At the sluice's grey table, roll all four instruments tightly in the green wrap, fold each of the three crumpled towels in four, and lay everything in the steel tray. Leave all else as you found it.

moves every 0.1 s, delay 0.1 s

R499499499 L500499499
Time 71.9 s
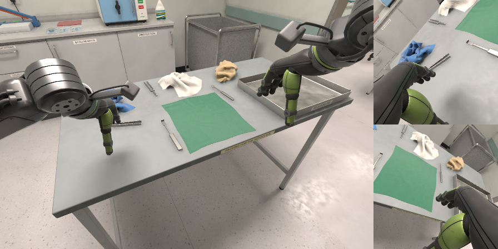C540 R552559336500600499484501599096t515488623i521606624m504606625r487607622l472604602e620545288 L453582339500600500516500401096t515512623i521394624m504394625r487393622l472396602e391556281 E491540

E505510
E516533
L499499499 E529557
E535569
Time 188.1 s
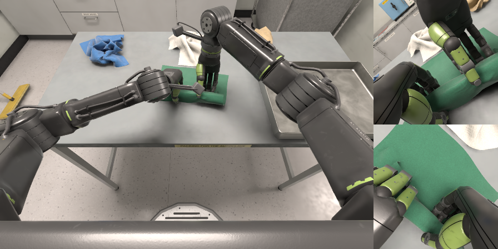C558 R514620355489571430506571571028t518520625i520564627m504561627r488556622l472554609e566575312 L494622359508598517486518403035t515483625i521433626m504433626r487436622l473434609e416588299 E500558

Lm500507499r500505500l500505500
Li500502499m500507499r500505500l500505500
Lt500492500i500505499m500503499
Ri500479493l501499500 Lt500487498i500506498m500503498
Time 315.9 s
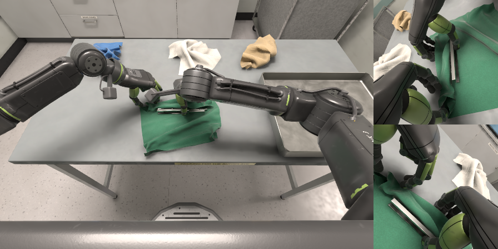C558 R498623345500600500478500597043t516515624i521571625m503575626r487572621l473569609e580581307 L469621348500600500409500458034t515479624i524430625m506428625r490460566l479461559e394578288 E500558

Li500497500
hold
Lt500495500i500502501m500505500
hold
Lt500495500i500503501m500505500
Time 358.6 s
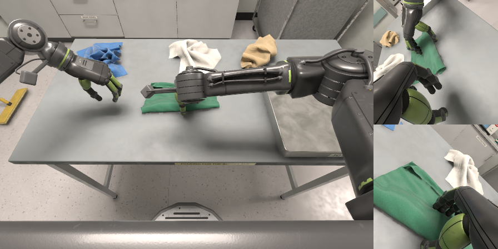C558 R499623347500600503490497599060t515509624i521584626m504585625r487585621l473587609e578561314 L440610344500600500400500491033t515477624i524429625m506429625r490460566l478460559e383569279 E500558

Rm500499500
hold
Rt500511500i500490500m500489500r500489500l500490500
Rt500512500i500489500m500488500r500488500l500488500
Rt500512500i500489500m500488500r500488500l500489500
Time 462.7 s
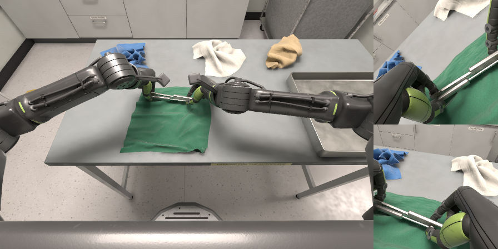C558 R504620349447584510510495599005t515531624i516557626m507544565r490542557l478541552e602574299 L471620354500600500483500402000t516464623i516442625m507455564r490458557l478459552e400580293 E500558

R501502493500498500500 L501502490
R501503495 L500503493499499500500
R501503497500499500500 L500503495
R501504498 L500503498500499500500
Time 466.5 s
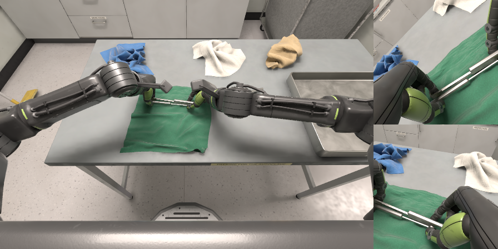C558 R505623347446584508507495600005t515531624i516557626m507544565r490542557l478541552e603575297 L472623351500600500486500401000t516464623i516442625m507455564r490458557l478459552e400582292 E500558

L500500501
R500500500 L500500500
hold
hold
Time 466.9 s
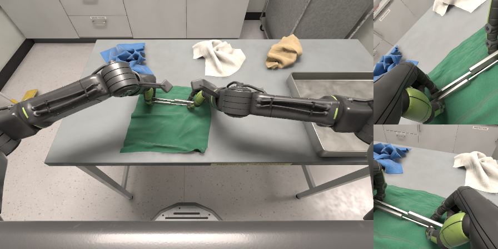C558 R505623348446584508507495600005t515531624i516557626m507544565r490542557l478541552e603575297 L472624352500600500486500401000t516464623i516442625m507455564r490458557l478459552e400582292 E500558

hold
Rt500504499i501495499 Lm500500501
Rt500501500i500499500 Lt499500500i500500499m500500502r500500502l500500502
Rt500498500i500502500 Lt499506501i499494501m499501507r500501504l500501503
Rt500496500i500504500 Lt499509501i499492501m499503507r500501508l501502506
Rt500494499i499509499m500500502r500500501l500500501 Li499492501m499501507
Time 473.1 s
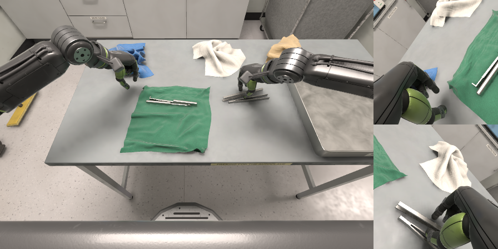C558 R552622359500600500470500595009t515529624i515563625m507544574r490540566l478539559e618554289 L455613363499600500450500413013t515473624i515433626m506457574r490459566l478461560e390572288 E500558

Rt500504500i500495500
Rt500505500i500495500
Rt500504500i500495500
Rt501504500i501494500
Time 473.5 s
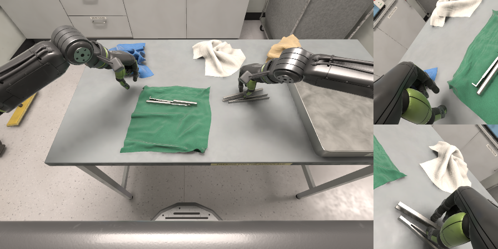C558 R552622359500600500470500595002t515533624i516557626m507544574r490540566l478539559e618554289 L455613363499600500450500413013t515473624i515433626m506457574r490459566l478461560e390572288 E500558

R501501499t501500500i500497499
Rt501505499i502492497m500500499r500500499
Rt501510496i502487494m500500497r500500497l501501497
Rt501515495i502488494
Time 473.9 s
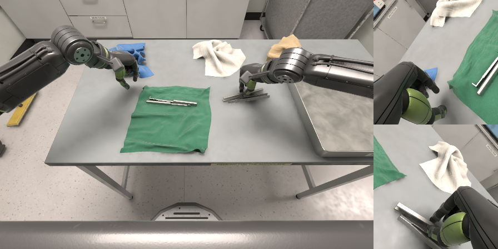C558 R552622359500600500470500595000t515535624i516554626m507544574r490540566l478539559e618554289 L455613363499600500450500413013t515473624i515433626m506457574r490459566l478461560e390572287 E500558

Rm500500497r500500497
Rt502515495i503484494m500500497r500500497l501500498
Rt502514496m500500497l500500498
Rm500500497r500500497l500500498
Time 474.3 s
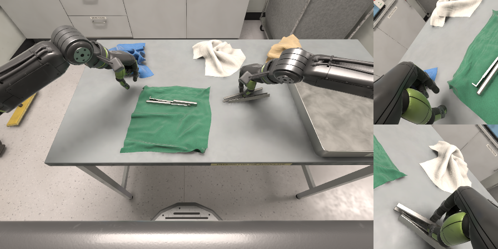C558 R552622359500600500470500595000t515537624i516555625m507544570r490540563l479540556e618554288 L455613363499600500450500413013t515473624i515433626m506457574r490459566l478461560e390572287 E500558

hold
Ri502483493m500500497r500500497l500501498
hold
Rm500500497r499501498l500501498
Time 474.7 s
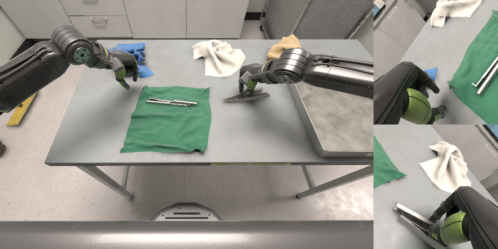C558 R552622359500600500470500595000t515537624i517554626m507544567r491540559l479540554e618554288 L455613363499600500450500413013t515473624i515433626m506457574r490459566l478461560e390572287 E500558

hold
hold
R500496498t502515495m500501499r500501499l500501499
R500492498
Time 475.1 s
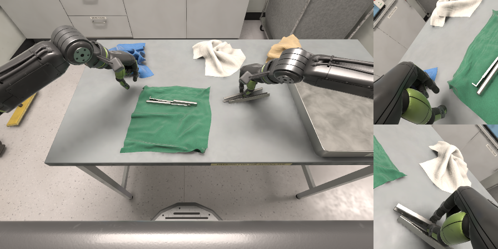C558 R552622359500600500470500595000t515537624i516554626m507544564r490541557l478541552e618554288 L455613363499600500450500413013t515473624i515433626m506457574r490459566l478461560e390572287 E500558

R500489500
R500489500i503484494r500501499
R500489499
R499490498
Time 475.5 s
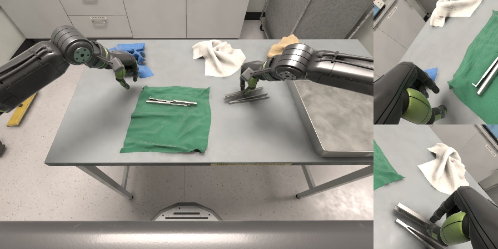C558 R552619359500600500470500595000t515537624i516554626m507545563r490542556l478542551e619553288 L455613363499600500450500413013t515473624i515433626m506457574r490459566l478461560e390572287 E500558

R499493499
hold
hold
hold
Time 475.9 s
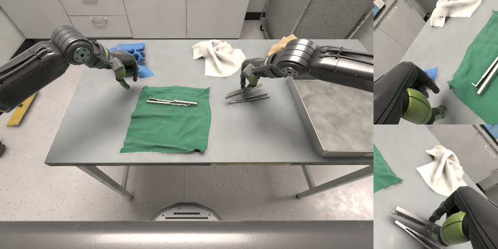C558 R552616358500600500470500595000t514537624i518554626m507545563r490542556l478542551e619552288 L455613363499600500450500413013t515473624i515433626m506457574r490459566l478461560e390572287 E500558

R496498499500501500500
R490497498500502500500e493497508
R481495497500504500500e490496512
R474494497500506500500
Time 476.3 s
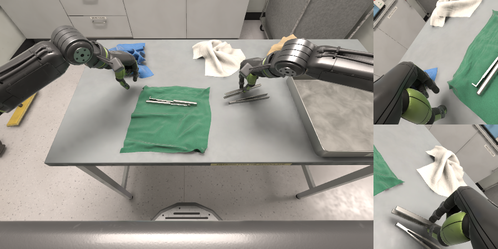C558 R550616358500600500472500596000t514537624i518554626m507545563r490542556l478542551e618552289 L454613363499600500450500413013t515473624i515433626m506457574r490459566l478461560e390572287 E500558

R466494496500507500500
R461492496500507500500t504515495r500501500
R460495495500508500500
R460496496500508500500e467499525
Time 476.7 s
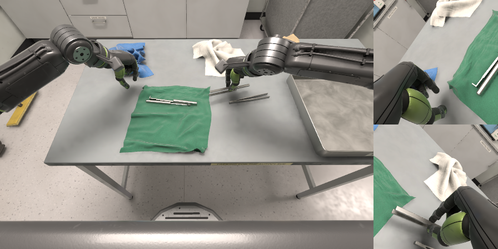C558 R536613357500600500481500598000t514537624i518554626m507545563r490543556l478542551e609551298 L455612363499600500450500413013t515473624i515433626m506457574r490459566l478461560e390572287 E500558

R459498496500508500500 Le499496500
R459499496500507500500
R459500495500507500500
R460502495500507500500
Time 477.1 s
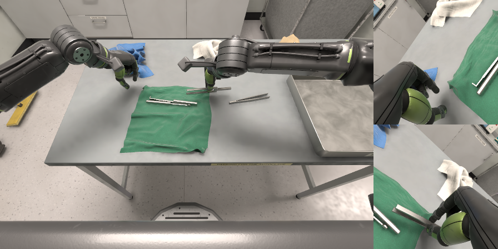C558 R519613356500600500493500600000t515537624i518554626m507545563r490543556l478542551e594551308 L455612363500600500450500413013t515473624i515433626m506457574r490459566l478461560e390571287 E500558

R460501496500507500500
R462500496500507500500
R466500496500506500500e460503509
R471501496500505500500e466501506
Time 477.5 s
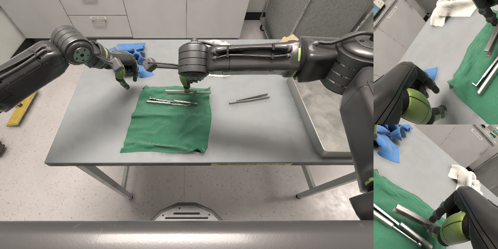C558 R501614354500600500504500600000t515537624i518554626m507545563r490543556l478542551e576554315 L455613363500600500450500413013t515473624i515433626m506457574r490459566l478461560e390571287 E500558

R480500497500504500500
R488499498
R495499499501501501500
hold
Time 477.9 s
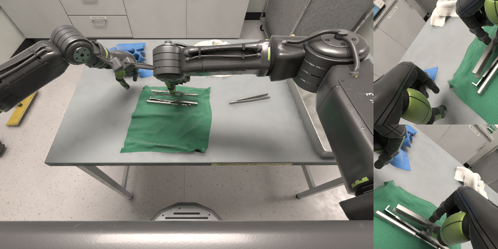C558 R492614353501600500510500600000t515537624i518554626m507545563r490543556l478542551e565554316 L455612363500600500450500413013t515473624i515433626m506457574r490459566l478461560e391571287 E500558

hold
hold
hold
hold
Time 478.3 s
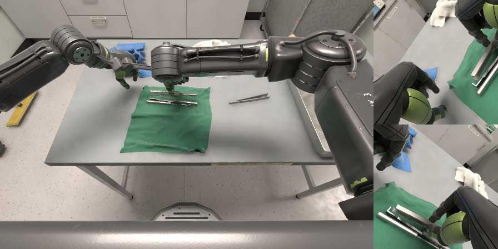C558 R491614353500600500510500599000t515537624i518554626m507545563r490543556l478542551e565555316 L455612363500600500450500413013t515473624i515433626m506457574r490459566l478461560e390571287 E500558

R502498499t504515495
hold
hold
hold
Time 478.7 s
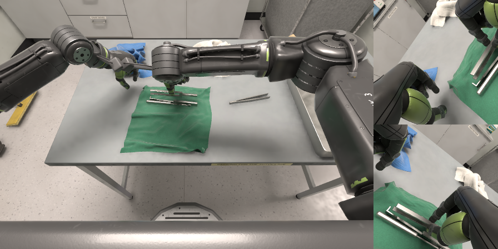C558 R491614353500600500510500599000t516536624i518554626m507545563r490543556l478542551e565555316 L455612363500600500450500413013t515473624i515433626m506457574r490459566l478461560e390571287 E500558

R501500499501501500500
R501501499502502500500
R501503498504502500500
R501505498506503500500
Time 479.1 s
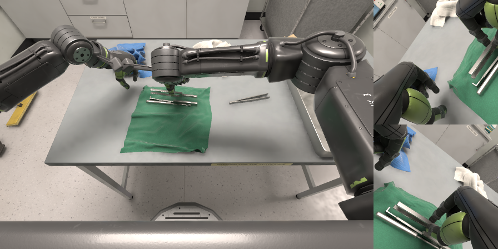C558 R491615353500600502512498599000t516536624i518554626m507545563r490543556l478542551e565555316 L455612363500600500450500413013t515473624i515433626m506457574r490459566l478461560e390571287 E500558

R501506499507504500500
R501505499506503500500
R501504498504502500500
R501504498
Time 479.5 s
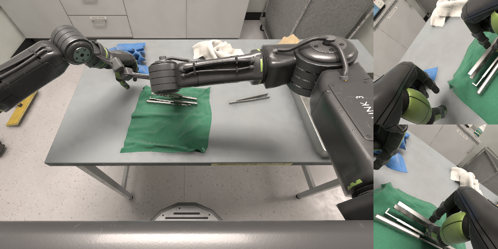C558 R491617354500599511516489598000t517536624i518554626m507545563r490543556l478542551e563557316 L455612363500600500450500413013t515473624i515433626m506457574r490459566l478461560e390571287 E500558

R501504499
R501503499
hold
R501500499
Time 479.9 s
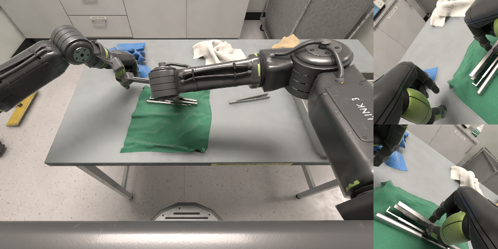C558 R491620353500599512517488598000t517536624i518554626m507545563r490543556l478542551e563559316 L455612363500600500450500413013t515473624i515433626m506457574r490459566l478461560e390571287 E500558

hold
hold
Rt502511496i501487495
Rt501504499i500496499
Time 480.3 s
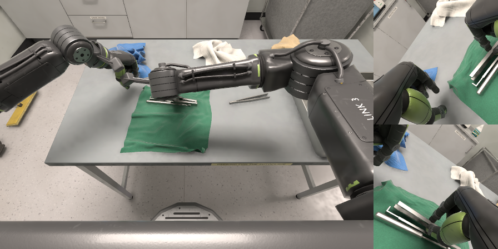C558 R491620353500599512517488598000t517537624i518554626m507545563r490543556l478542551e563559316 L455612363500600500450500413013t515473624i515433626m506457574r490459566l478461560e390571287 E500558

Rt500499500i500501500
Rt500497500i501503500
Rt500494500i500504499
Rt499490500i499509498m500499505r500498503l501498502
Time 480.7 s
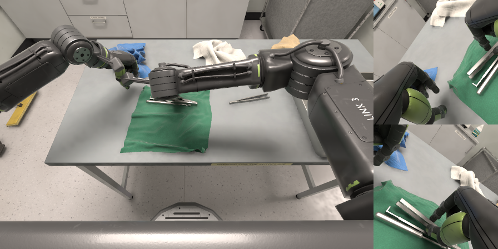C558 R491620354500599512517488598000t517536624i517557627m507545563r490543556l478542551e563559316 L455612363500600500450500413013t515473624i515433626m506457574r490459566l478461560e390571287 E500558

Rt499490500i498507499m500500506r500497504l500499503
Rt498490501m500499504r500498507l501498506
Rm500498504l500499504
Rt498494501i499499500m500499504r500499503
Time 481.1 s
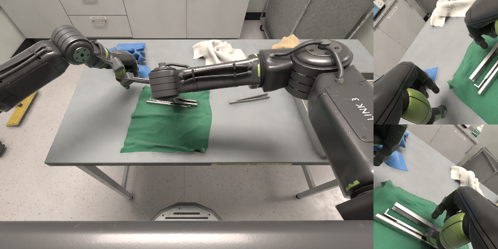C558 R491620354500599512517488598010t516529624i516564625m507544568r490540560l478540554e563559316 L455612363500600500450500413013t515473624i515433626m506457574r490459566l478461560e390571287 E500558

Rm500499504r500500502l500500502
Rr500500502
Rm499501502r500500502
Rt500501500r500500502l500500501
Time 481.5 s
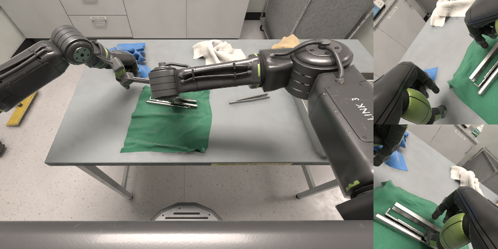C558 R491620353500599512517488598014t514524625i515564625m507542572r490540564l478540558e563559316 L455612363500600500450500413013t515473624i515433626m506457574r490459566l478461560e390571288 E500558

Rt500503500l500500501
R500498499t501503500
R500493499t501503500
R501488499t501503500
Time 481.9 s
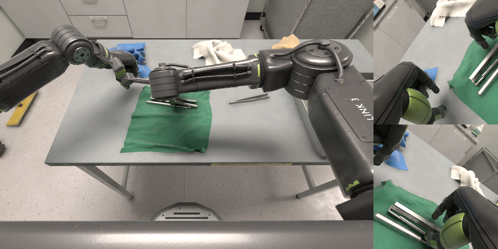C558 R491620353500599512517488598013t514525625i515563625m506543574r490540566l478540559e563559316 L455612363500600500450500413013t515473624i515433626m506457574r490459566l478461560e390571287 E500558

R501485499t500504500
R501485499e499490501
R501490499
Rt500501500
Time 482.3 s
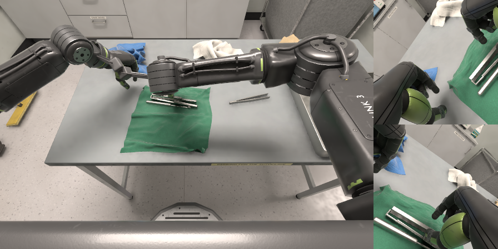C558 R491614353500599512517488598009t515529625i515563625m506543574r490540566l478540559e563556316 L455612363500600500450500413013t515473624i515433626m506457574r490459566l478461560e390571287 E500558

R501498499
hold
Rt500496500i500504500
R505499499
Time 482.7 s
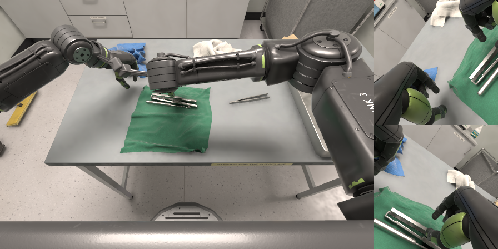C558 R491613353500599512517488598008t515530625i515563625m506543574r490540566l478540559e563555316 L455612363500600500450500413013t515473624i515433626m506457574r490459566l478461560e390571287 E500558

R510498499499498500500
R520496499497496500500
R528494499496495500500
R536494499496493500500e538490493
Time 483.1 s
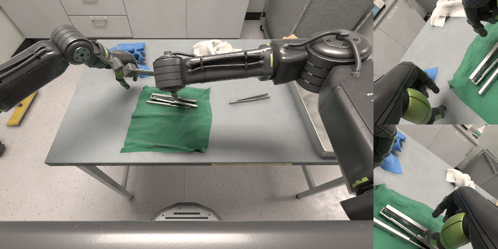C558 R496613353500600510514490599014t515526625i515567625m506543574r490540566l478540559e569554316 L455612363500600500450500413013t515473624i515433626m506457574r490459566l478461560e391571287 E500558

R540493499495492500500
R543495499495492500500
R543497499496493500500
R543501499497493500500
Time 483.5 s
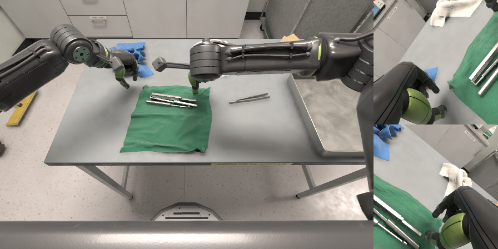C558 R510611353500600504504496600014t515526625i515567625m506543574r490540566l478540559e587550311 L455612363500600500450500413013t515473624i515433626m506457574r490459566l478461560e390571287 E500558

R543503499499494500500e539499478
R543506499500494500500e537499476
R543507500500494499500e535498475
R543507500500495500500
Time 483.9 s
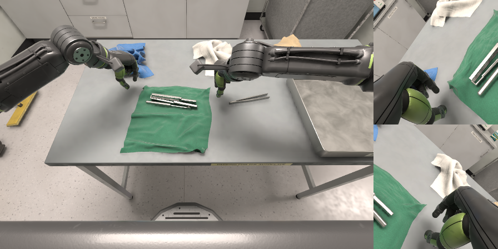C558 R530613353500600500493499600014t515526625i515567625m506543574r490540566l478540559e605551302 L455613363500600500450500413013t515473624i515433626m506457574r490459566l478461560e390571287 E500558

R542506499500495500500
R538506499500495500500
R532506500500496500500
R523504500
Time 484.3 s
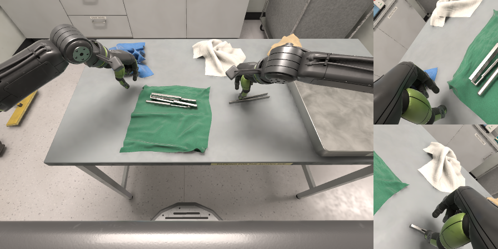C558 R548615353500600500485500599014t515526625i515567625m506543574r490540566l478540559e617551290 L454612363500600500450500413013t515473624i515433626m506457574r490459566l478461560e390571288 E500558

R514501499500498500500
R507500499
hold
hold
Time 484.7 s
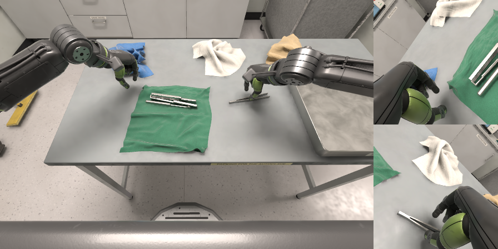C558 R555617353499600500482500598014t515526625i515567625m506543574r490540566l478540559e621551285 L454612363499600500450500413013t515473624i515433626m506457574r490459566l478461560e390571288 E500558

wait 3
R499498500
hold
R499499499
hold
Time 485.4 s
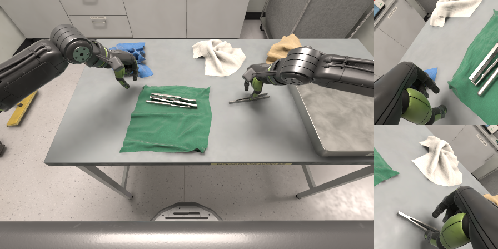C558 R555617353500600500482500598014t515526625i515567625m506543574r490540566l478540559e621551285 L455612363499600500450500413013t515473624i515433626m506457574r490459566l478461560e390571288 E500558

hold
R500500499
R500501499
R500503499
R500504499500499500500
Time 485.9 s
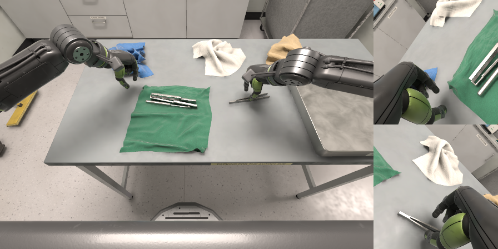C558 R555617353500600500482500598014t515526625i515567625m506543574r490540566l478540559e621551285 L455612363499600500450500413013t515473624i515433626m506457574r490459566l478461560e390571288 E500558

R500506500
R501507500500499500500
R501507499e498501502
R500506499500499500500e498500502
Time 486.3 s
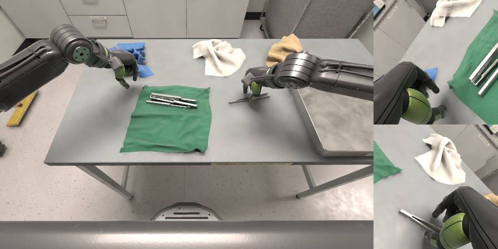C558 R555621353500600500481500598014t515526625i515567625m506543574r490540566l478540559e621553285 L455612363499600500450500413013t515473624i515433626m506457574r490459566l478461560e390571288 E500558

R500505499e499502501
R500505499500499500500e499503501
R500504499e499502501
R500501500
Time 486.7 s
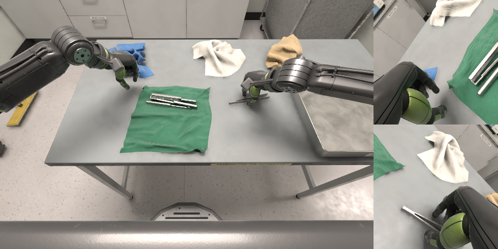C558 R555624353500600500479500598014t515526625i515567625m506543574r490540566l478540559e621554285 L454613363499600500450500413013t515473624i515433626m506457574r490459566l478461560e390571287 E500558

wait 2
Rt500501500
hold
Rt500507500i500496500
hold
Ri500496500
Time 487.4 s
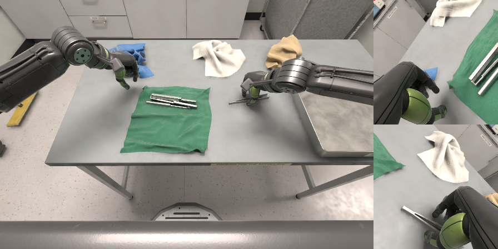C558 R555625354500600499479500598013t515527625i515567625m506543574r490540566l478540559e621554286 L455613363499600500450500413013t515473624i515433626m506457574r490459566l478461560e390571288 E500558

R500500499t500506499i500496500
Rt500506499i500496500
Rt500505500i500495500
Rt500499500i500499500
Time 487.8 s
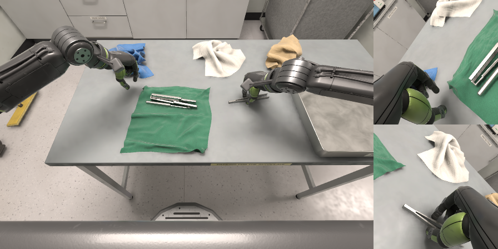C558 R555625354500600500479500598004t515534624i516562625m506543574r490540566l478540559e621554286 L455613363499600500450500413013t515473624i515433626m506457574r490459566l478461560e390571288 E500558

Rt501504498i501495498r500500499
Rt501510496i502490496m500500497r500500497l501500498
Rt501514495i502487495
Rm500500497r500500497l501501497
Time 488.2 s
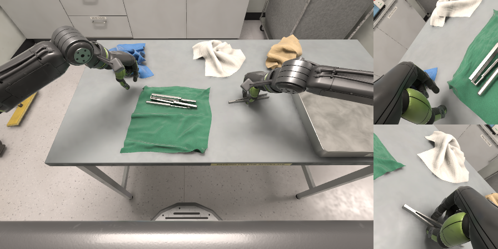C558 R555625354500600500479500598002t515534624i516560625m506544573r490540565l478540559e621554286 L455613363499600500450500413013t515473624i515433626m506457574r490459566l478461560e390571287 E500558

Rm500500497r500500497
Rm500500497r500500497l500500498
Rm500500497r500500497l500500498
hold
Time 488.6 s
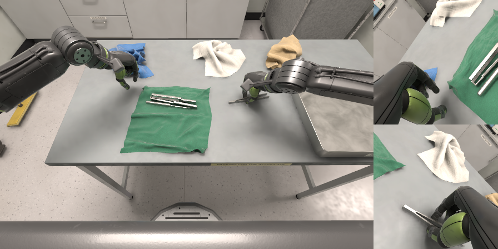C558 R555625353500600500479500598001t515535624i516559625m506544569r490540561l479540556e621554286 L455613363499600500450500413013t515473624i515433626m506457574r490459566l478461560e390571287 E500558

Rt502513496m500500497r500501497l500501498
hold
hold
R500495499m500500497r499501498l500501498
R500491499
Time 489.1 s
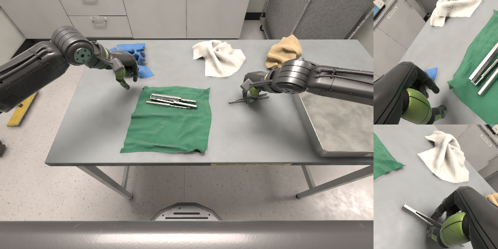C558 R555625354500600500479500598001t515535624i516559625m506544566r490541558l479541553e621554286 L454613363499600500450500413013t515473624i515433626m506457574r490459566l478461560e390571287 E500558

R500489499
R500489499m500501499r500501499
R500489499
R500490499
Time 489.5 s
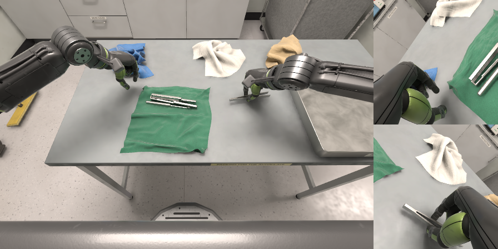C558 R555621353500600500479500598002t515535624i516559625m506544563r490542556l478542551e621553285 L455613363499600500450500413013t515473624i515433626m506457574r490459566l478461560e390571287 E500558

hold
R499497499
hold
hold
